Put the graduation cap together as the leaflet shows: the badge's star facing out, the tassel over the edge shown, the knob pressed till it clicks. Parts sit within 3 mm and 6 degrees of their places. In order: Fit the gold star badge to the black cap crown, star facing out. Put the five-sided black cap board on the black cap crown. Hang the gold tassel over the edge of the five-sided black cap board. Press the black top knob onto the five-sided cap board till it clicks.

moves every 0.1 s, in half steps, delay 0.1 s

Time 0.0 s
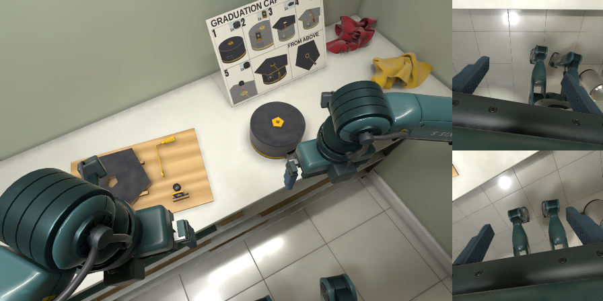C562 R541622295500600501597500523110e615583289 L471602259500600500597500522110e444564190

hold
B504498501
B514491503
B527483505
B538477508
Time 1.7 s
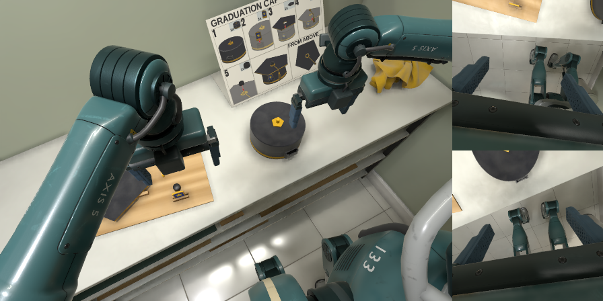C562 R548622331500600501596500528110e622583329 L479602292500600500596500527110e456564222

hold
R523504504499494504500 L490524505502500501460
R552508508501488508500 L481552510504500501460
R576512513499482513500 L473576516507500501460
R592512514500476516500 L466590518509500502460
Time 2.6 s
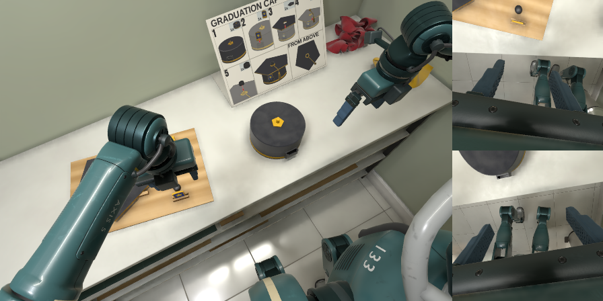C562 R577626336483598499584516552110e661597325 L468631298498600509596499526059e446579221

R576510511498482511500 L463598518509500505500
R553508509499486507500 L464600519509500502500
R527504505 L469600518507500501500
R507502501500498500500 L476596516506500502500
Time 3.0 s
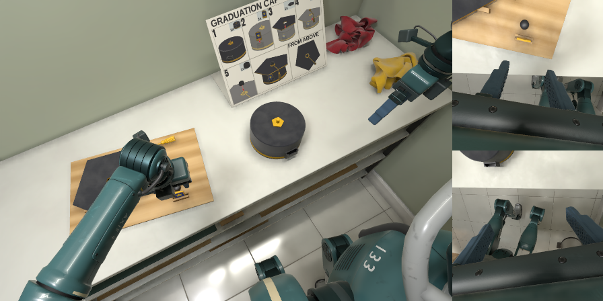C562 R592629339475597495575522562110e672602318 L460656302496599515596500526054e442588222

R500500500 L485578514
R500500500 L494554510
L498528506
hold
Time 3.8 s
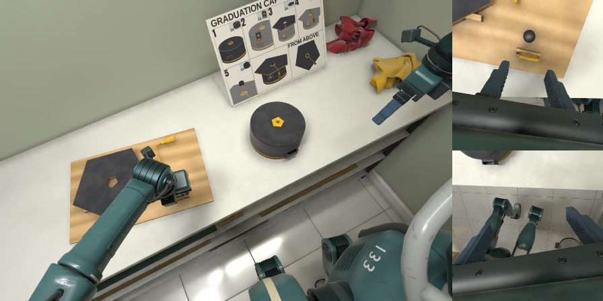C562 R592629339475597495575522562110e672602318 L458670305495598518596500527054e441590227

L498542506
L498532506502498501500
L499528504
L499526504
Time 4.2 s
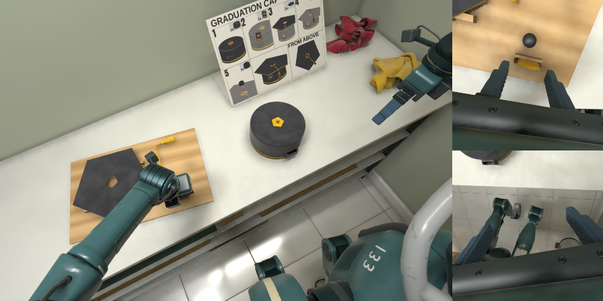C562 R592629339475597495575522562110e672602318 L457678306495598518596500528054e441591231

L499516504
hold
hold
L500498500501502498468
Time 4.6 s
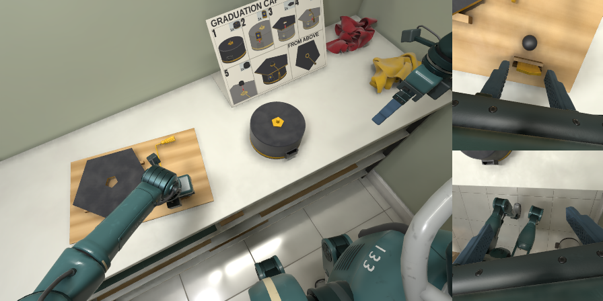C562 R592629339475597495575522562110e672602318 L457680307495598518596500528054e441591233

L500500500
L500502500500500500500
hold
hold
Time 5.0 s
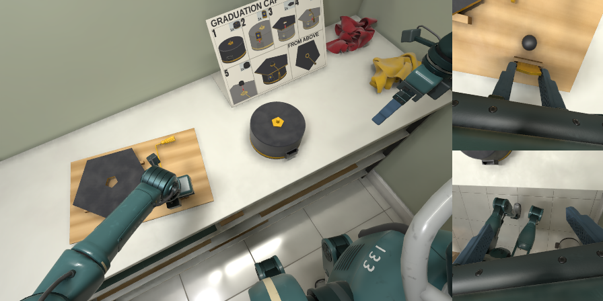C562 R592629339475597495575522562110e672602318 L457680307495598519596500527033e441591232

hold
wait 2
L500476500
L502452501
L510436504
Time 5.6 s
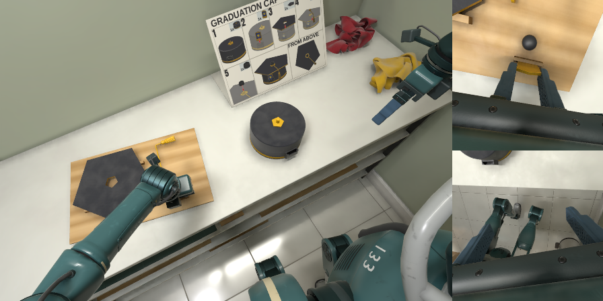C562 R592629339475597495575522562110e672602318 L457675307495598519596500527033e441590230

L519434506e503486487
L525444508500500500500e506484500
L526460510
L517478507
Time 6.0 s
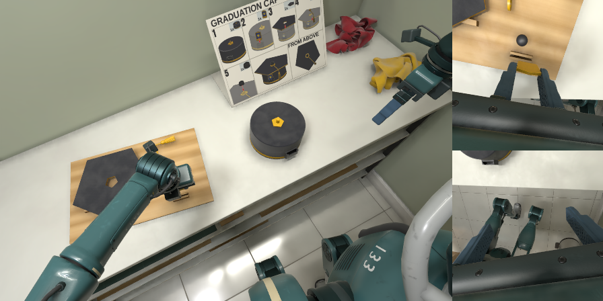C562 R592629339475597495575522562110e672602318 L461664308495598519596500527033e443586230

hold
hold
hold
hold
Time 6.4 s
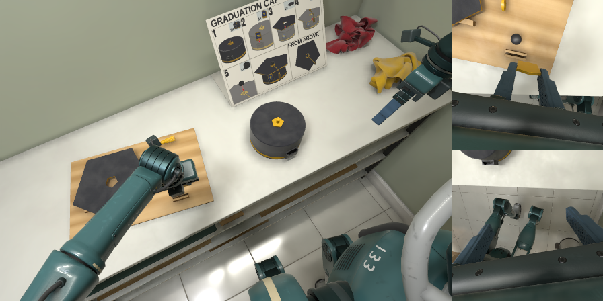C562 R592629339475597495575522562110e672602318 L463662309495598519596500527033e443585230

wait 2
L497498497
L493498496500498500500
L488496495500496500500e501498490
L485494492500494500500e502494489
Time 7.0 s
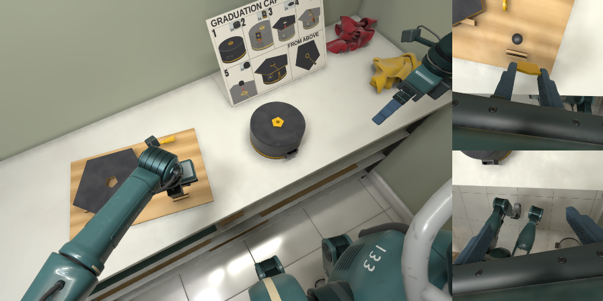C562 R592629339475597495575522562110e672602318 L462662308495598519596499528033e443586229

L482494490500494500500e502496486
L479494487500492500500e502498483
L478494486500492500500e500500482
L475492483499490502500e500500479
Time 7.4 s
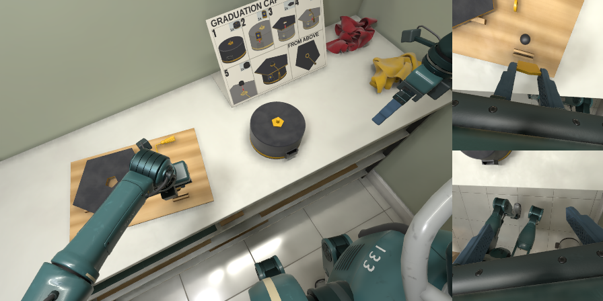C562 R592629339475597495575522562110e672602318 L458660306494598519594499533033e443585225

L472494481499490502500e501500477
L472494478500488500500e501502474
L472494478500486500500e501502472
L470498474500486500500e501506469
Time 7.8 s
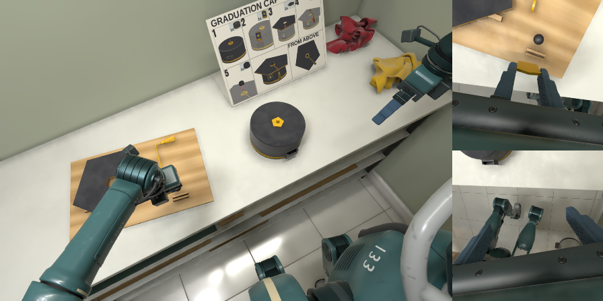C562 R592629339475597495575522562110e672602318 L451659301492598518591500541033e443586219

L473500471499484502500e498518466
L475504470499484502500e491540465
L483508474500486500500e487562470
L493510483500490500500e484578478
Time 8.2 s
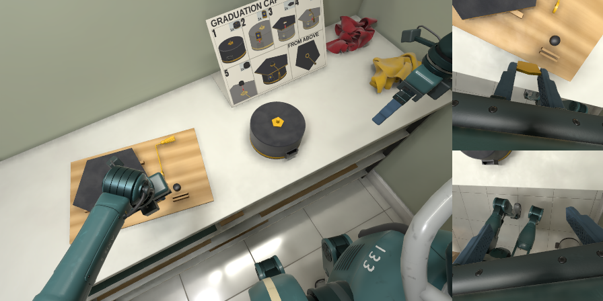C562 R592628339475597495575522562110e672602318 L445659295490598517586500552033e441595211

L498510490499494502500e485590490
L500508494e490582496
L500504497500498500500e494558498
L501504498500498500500e497532500
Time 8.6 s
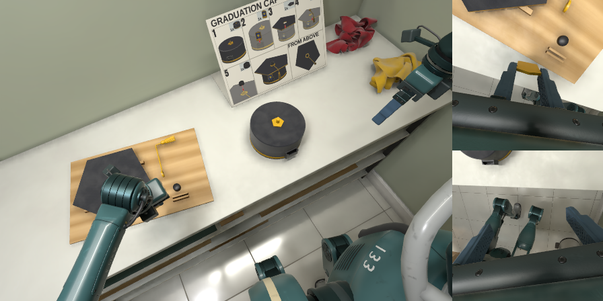C562 R592629339475597495575522562110e672602318 L445661293489598517583500556033e439611210

L504506498e497514503
L507508498500498500500e499508502
L508508499e502508504
L510508504e498518506
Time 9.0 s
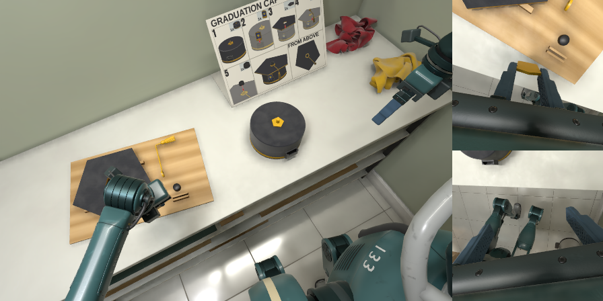C562 R592629339475597495575522562110e672602318 L446662293489598516582500557033e439614210

Re500494497 L513510506e498514511
L518512510500502500500e495512514
Re498498499 L522508514500504500500e497510519
L525506514500506500500e494510522
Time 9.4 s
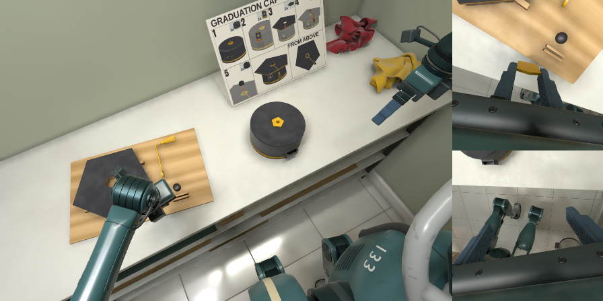C562 R592629339475597495575522562110e673601318 L449664294489598516583500556033e439617213

L527506515500506500500e494508524
L528504519500508500500e495504527
L528500522500510500500e495500527
L530500521500510500500e496498529
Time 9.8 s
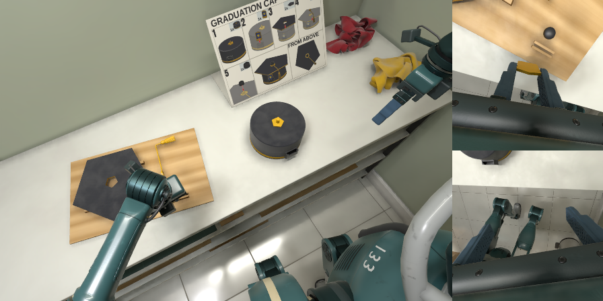C562 R592629339475597495575522562110e673601318 L456665299490598517586500551033e438618219

L528498519500510500500e496496526
L527494521500510500500e496490529
L527492521500512500500e496484529
Re500500500 L525490520500512500500e499482526
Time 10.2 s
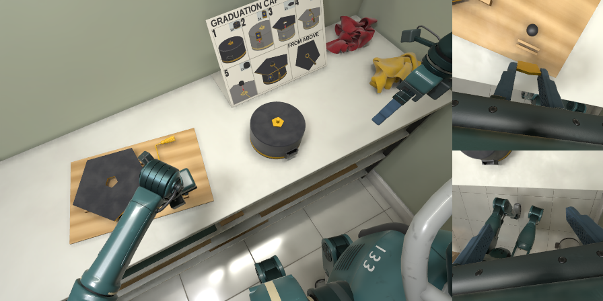C562 R592629339475597495575522562110e673601318 L461665303491598517589500545033e437616225

Re500500500 L522490517500510500500e499482523
Re500500500 L518488516500510500500e501478520
Re500502500 L517486515501510498500e501476517
L514486512500510500500e502476515
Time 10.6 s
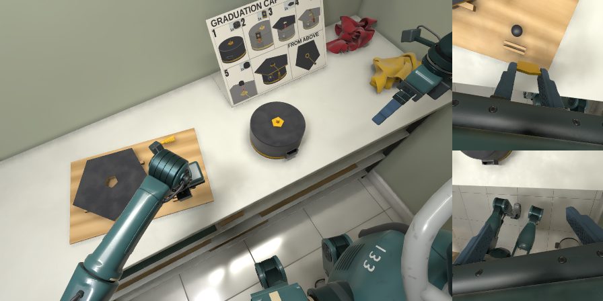C562 R592629339475597495575522562110e673602318 L466662307493598518593500536033e437612229

L509486511500508500500e504472514
L505484510500506500500e502474507
L503484508500506500500e502476504
L500484506500506500500e503476503
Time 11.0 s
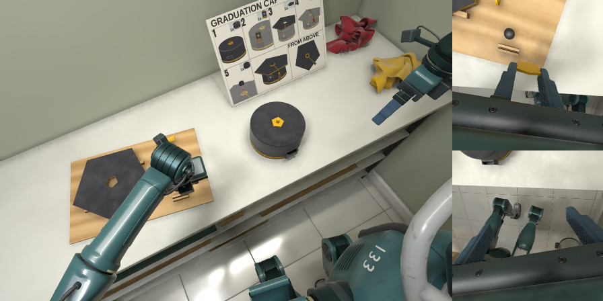C562 R592629339475597495575522562110e672602318 L468659309494598519595500531033e438606232

L499484504e503476500
L497486503500502500500e504476501
L496486502500504500500e503482497
L494486500e503484497
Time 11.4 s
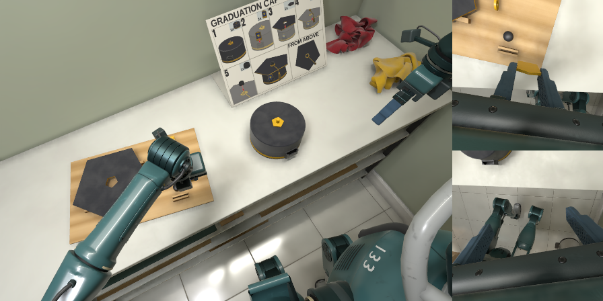C562 R592629339475597495575522562110e673602318 L468656310495598519596500529033e439601231

L494488500e503484497
L494488500e503486497
L493490499e503490497
L494492498e503492497
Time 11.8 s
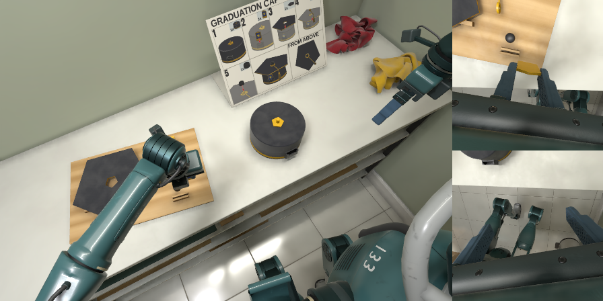C562 R592629339475597495575522562110e673602318 L466653310495598519596499528033e439598230

L496494499e503492500
L497496500
hold
L500498500
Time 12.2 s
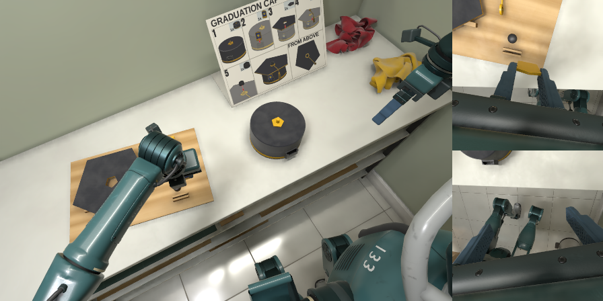C562 R592629339475597495575522562110e673602318 L465652310495598519596499528033e439597230

hold
hold
hold
L523502507
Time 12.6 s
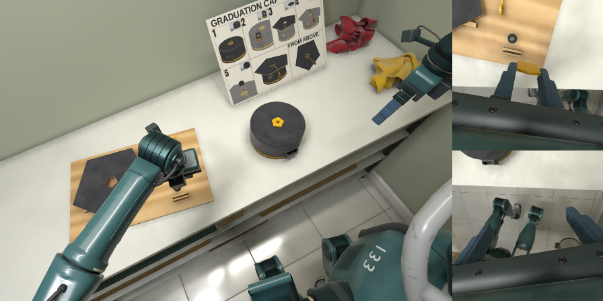C562 R592629339475597495575522562110e673602318 L465652310495598519596499528033e439597230

L551504515500498497500
L575504523500496497500
L591504527500494497500e523460568
L600504529503494497500e532456576
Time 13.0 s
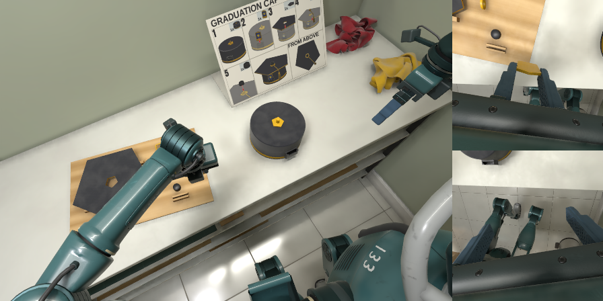C562 R592629339475597495575522562110e672602318 L483653315496598519595498531033e443591241

L601504530503494497500e536460577
L600506532501494496500e541470581
L600506532502494494500e548474579
L600504532502494494500e555476577
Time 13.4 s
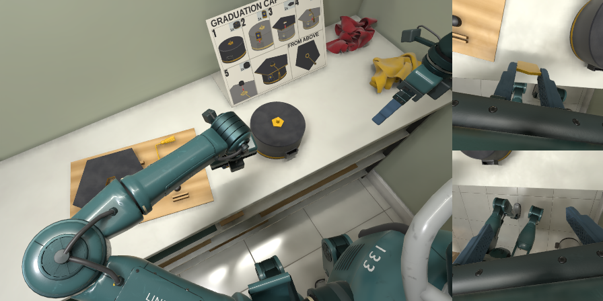C562 R592629339475597495575522562110e672602318 L506654322498598520593495536033e452583259

L601502530501496496500e560480577
L601504530501496496500e564486575
L600506532501494496500e570488569
L598506530501494496500
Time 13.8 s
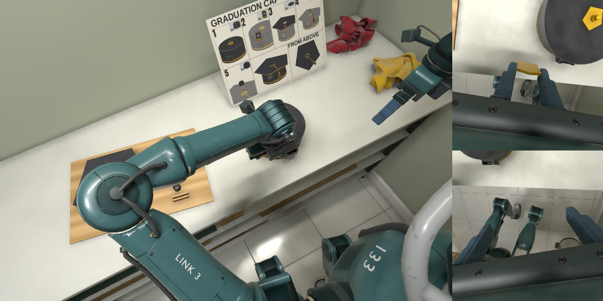C562 R592629339475597495575522562110e672602318 L525655328500598519592493539033e467579276

L598506530503496497500
L584518529503496497500
L564532524503496497500
L535540518
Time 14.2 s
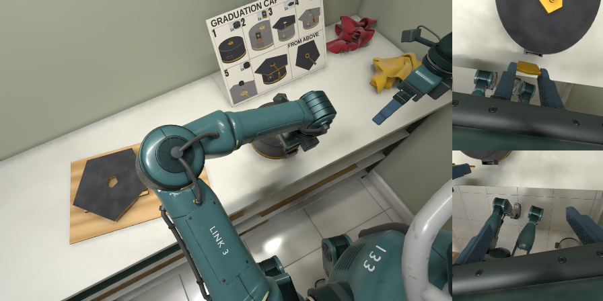C562 R592629339475597495575522562110e672602318 L544659334501598520590491542033e481581288

L512540511e515516516
L500526506e505508507
Le503502503
hold
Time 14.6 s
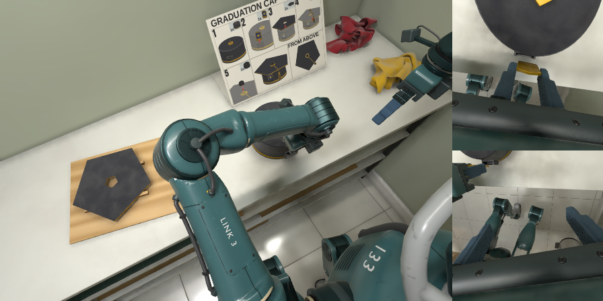C562 R592629339475597495575522562110e672602318 L546665335501598521590490542033e484584291

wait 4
L497500500
hold
hold
hold
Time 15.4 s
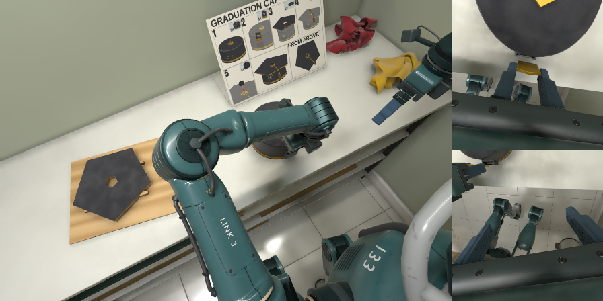C562 R592629339475597495575522562110e673602318 L545665335501598521590490542033e483583290

L500510503
L499522504
L499526507500498500500
L498524509
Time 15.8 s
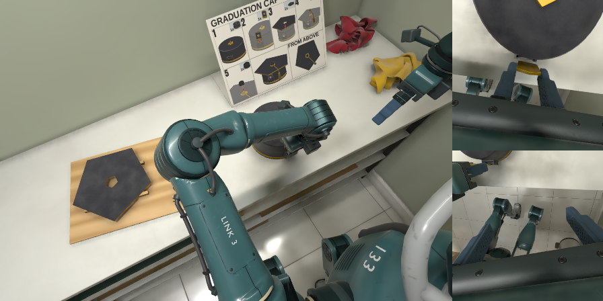C562 R592629339475597495575522562110e673602318 L545668336501598521590490543033e484585292

L496516507
L496504507
L495500503
L496502499497500503500
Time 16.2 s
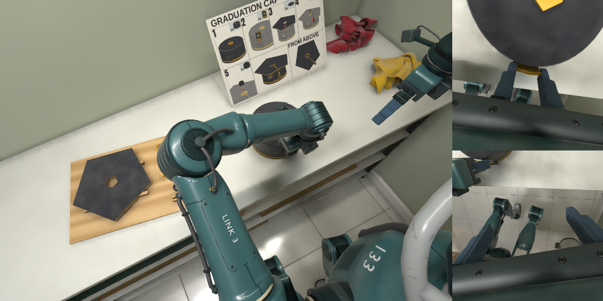C562 R592629339475597495575522562110e673602318 L544670338501598521590490543033e484587292

L498506499493500508500
L502508501494500510500
L504512501495500509500
L503516500
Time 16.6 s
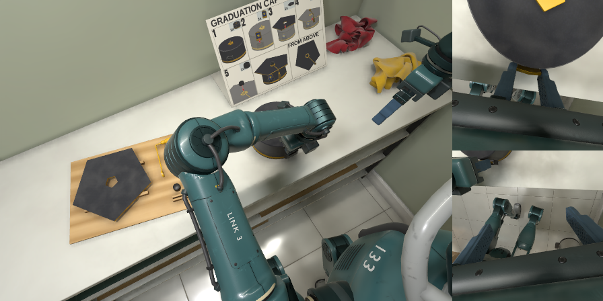C562 R592629339475597495575522562110e673602318 L544672338495599516590497543033e488588294

L500518500500500503500
L500518500
hold
L500504500
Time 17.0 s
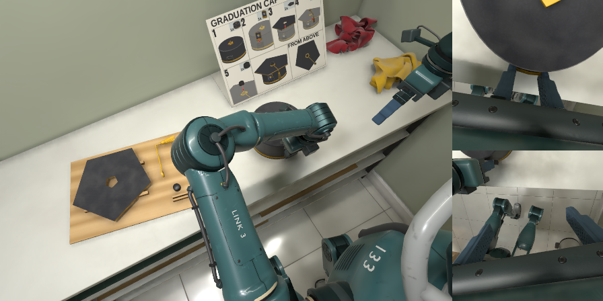C562 R592629339475597495575522562110e673602318 L544676338494598516590499543033e489589295

hold
L500500500
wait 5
L502500501500500500515
hold
hold
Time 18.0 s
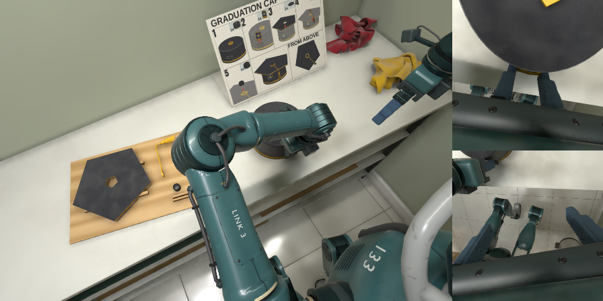C562 R592629339475597495575522562110e673602318 L544676338494598516590498544039e489589295

hold
L501488496
L504466493
L501440493498498499500
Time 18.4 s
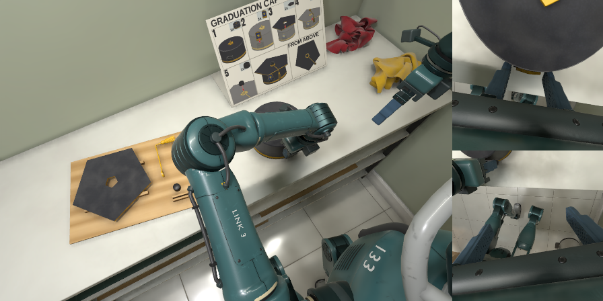C562 R592629339475597495575522562110e673602318 L545674337494598516590498543048e489588294

L495420493498496499500e487456475
L477426490500488500540
L445456487498476499540
L421484484498466496540
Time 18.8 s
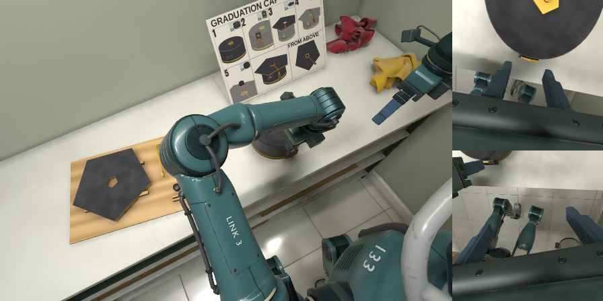C562 R592629339475597495575522562110e673602318 L541659335493599516587498549053e483580288

L413498484498462496540
L413504484500462497535
L414506483500462497500e445498457
L414504483500464497500e449498455
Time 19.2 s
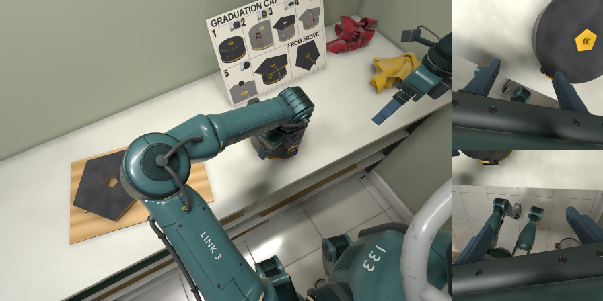C562 R592629339475597495575522562110e673602318 L522658332493599513569496572089e469580279

L414504483498464496500e450504454
L413506484498462496500
L414504486500462497500
L415504484500462497500
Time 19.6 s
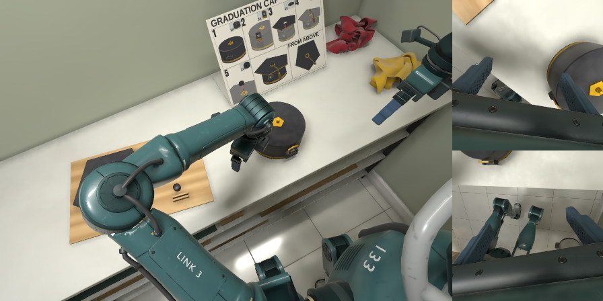C562 R592629339475597495575522562110e673602318 L503659328493599510546495589102e458582268

L415504484500464497500e453532453
L415504484500464497500
L414506483497462497500
L415504484497462497500e466536457
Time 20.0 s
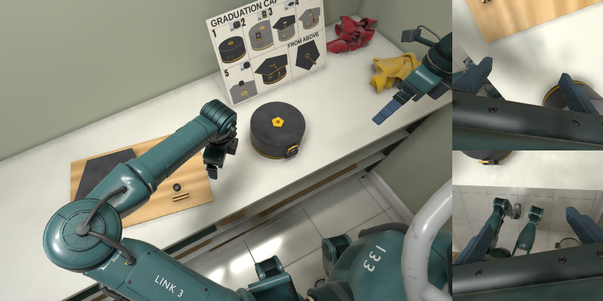C562 R592629339475597495575522562110e673602318 L484660325493599507519494598102e449587258

L415504484500462497500e469536457
L414506483500462497500e476524458
L415504484500464497500e482518463
L417504486500464497500e484524467
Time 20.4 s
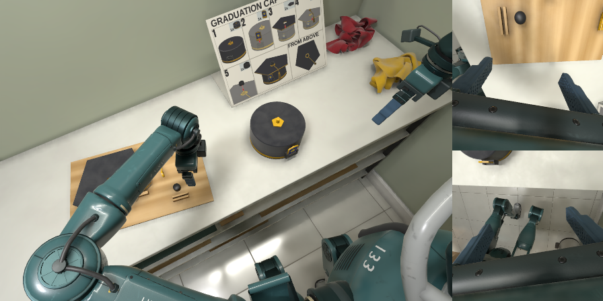C562 R592629339475597495575522562110e673602318 L465661321494600504490495599102e443594248

L414504486500462497500e484528467
L414504486500462497500
L415504484498464496500
L415504484500464497500
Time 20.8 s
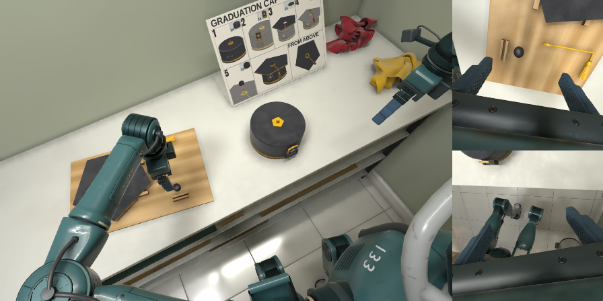C562 R592629339475597495575522562110e673602318 L446662318496600502462496592102e440599242

L415504484498462499500
L415504484498462499500
L417504486500462497500
L418516487500464497500
